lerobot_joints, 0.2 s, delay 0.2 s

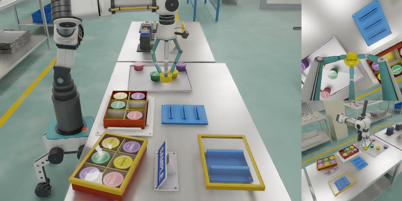R joints 7 121 7 84 -59 90 -21, 521 -502 112, 1 1 -100, -94 -33 -1, 41, tips 0 -26 199, 24 13 199, -24 14 199. Torso joints 162. Base. Camera 317 -1563 598, 11 86 -50, 99 -13 -1
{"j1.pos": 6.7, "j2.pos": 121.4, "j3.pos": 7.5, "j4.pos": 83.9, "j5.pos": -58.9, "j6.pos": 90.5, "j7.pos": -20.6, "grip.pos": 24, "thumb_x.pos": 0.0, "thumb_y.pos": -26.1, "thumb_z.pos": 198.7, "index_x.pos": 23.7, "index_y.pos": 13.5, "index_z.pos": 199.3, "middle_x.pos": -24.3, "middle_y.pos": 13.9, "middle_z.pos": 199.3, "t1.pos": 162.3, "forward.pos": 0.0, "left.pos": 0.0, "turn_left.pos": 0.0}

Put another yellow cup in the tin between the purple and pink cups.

{"j1.pos": 31.8, "j2.pos": 111.7, "j3.pos": -7.4, "j4.pos": 84.5, "j5.pos": -70.2, "j6.pos": 101.2, "j7.pos": -46.2, "grip.pos": 15, "thumb_x.pos": 0.0, "thumb_y.pos": -17.3, "thumb_z.pos": 196.8, "index_x.pos": 10.8, "index_y.pos": 6.4, "index_z.pos": 195.9, "middle_x.pos": -11.4, "middle_y.pos": 6.8, "middle_z.pos": 195.9, "t1.pos": 161.8, "forward.pos": 0.0, "left.pos": 0.0, "turn_left.pos": 0.0}
